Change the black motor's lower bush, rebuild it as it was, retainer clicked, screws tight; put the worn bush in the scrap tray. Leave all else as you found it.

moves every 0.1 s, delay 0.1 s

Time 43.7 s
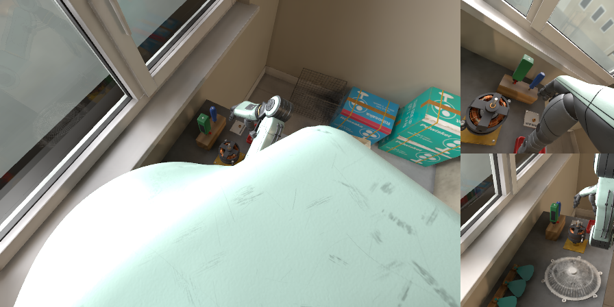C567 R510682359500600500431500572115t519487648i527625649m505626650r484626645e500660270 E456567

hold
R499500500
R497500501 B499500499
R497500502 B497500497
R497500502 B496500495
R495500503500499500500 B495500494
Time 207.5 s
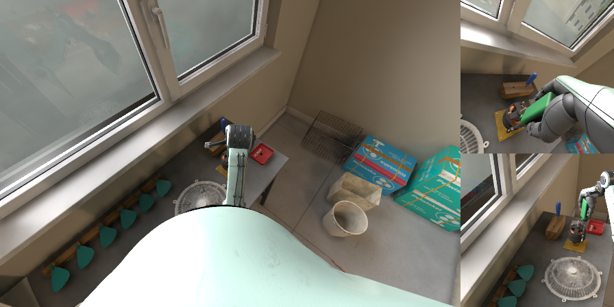C556 R498666368500600500501500600035t519529648i531583650m508584650r486552568e497663272 E492556

R500500499
R500502499
R500504499
R500505499
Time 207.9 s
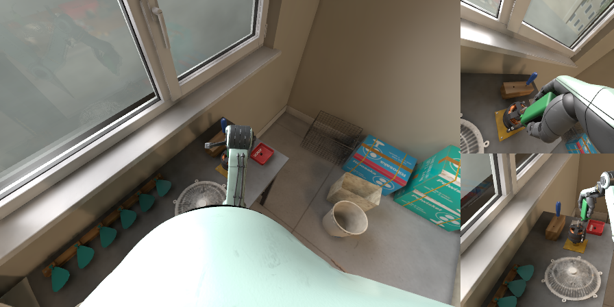C556 R498667368500600500500500600035t519529648i531583650m508584650r486552568e497663271 E492556

R500505499t504538486i497480495
R500505499
hold
hold
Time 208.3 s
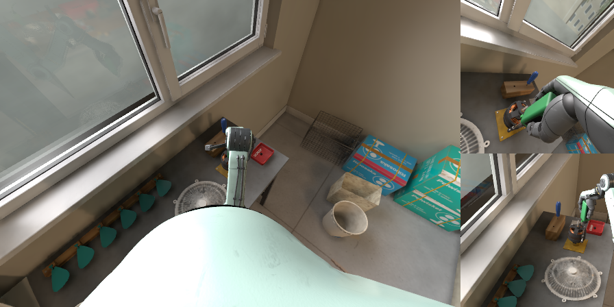C556 R498669368500600500500500600035t519529648i530584650m508584650r486552568e497664270 E492556

hold
R500501500
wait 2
R500502500
R500504500
R500505499
hold
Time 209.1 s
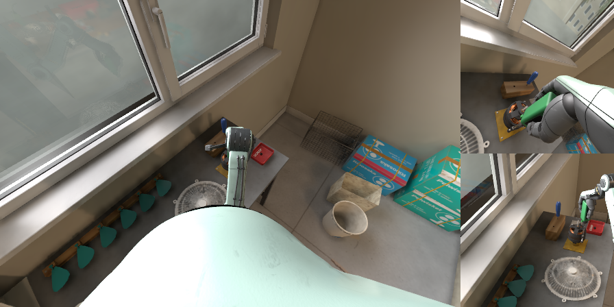C556 R498669368500600501501499600035t519529648i530584650m508584650r486552568e497664270 E492556

R500506500
hold
hold
R500506500
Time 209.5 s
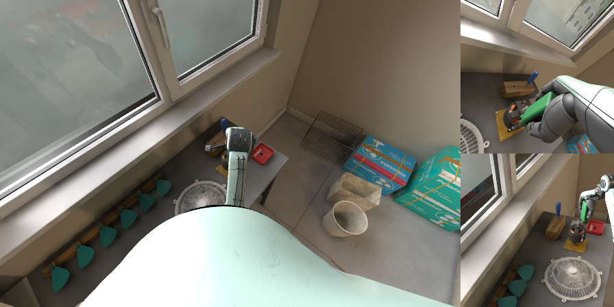C556 R498669368500600501500499600035t519529648i530584650m508584650r486552568e497664270 E492556

hold
hold
hold
R500506500
